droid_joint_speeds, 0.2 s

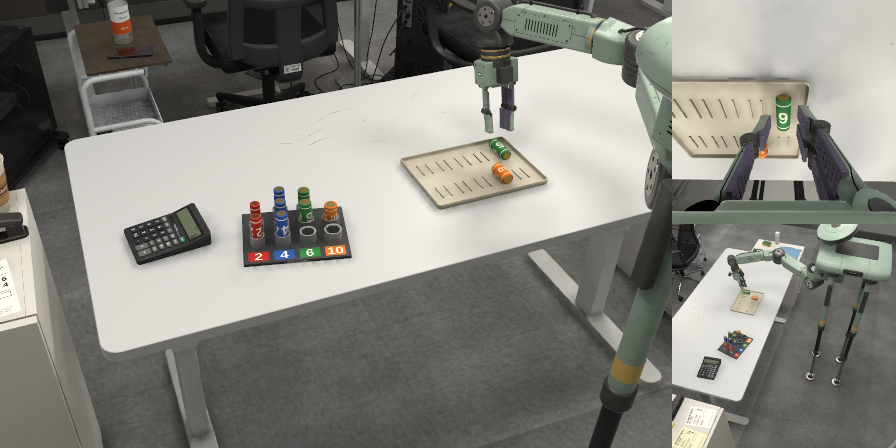R joints 33 96 -97 63 107 -101 -151, 806 -25 72, -29 0 -96, 1 -100 0, 33. Torso joints 610. Base. Camera -512 848 956, 75 -27 -61, -35 -94 -1

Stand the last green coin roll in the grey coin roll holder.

[-0.05, -0.11, -0.03, -0.07, -0.07, 0.04, -0.01, 0.72, 0.000, 0.000, 0.000, 0.00]
